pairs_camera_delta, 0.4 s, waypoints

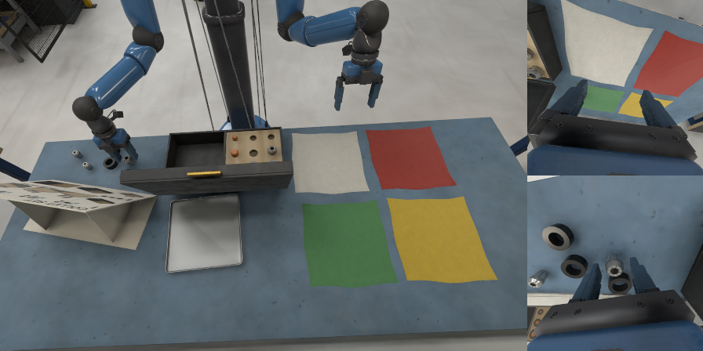R -514 -69 897, 5 58 81, 100 -9 0, 52. L 280 -221 737, 6 73 68, 100 -9 0, 94. Base. Camera 788, -4 -46 -89

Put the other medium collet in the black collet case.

R: position x=+0 y=+3 z=+5 rotation rx=+0.1 ry=+0.3 rz=-0.1 | L: position x=-1 y=+0 z=+0 | base forward=+0 left=+0 turn_left=+0.0
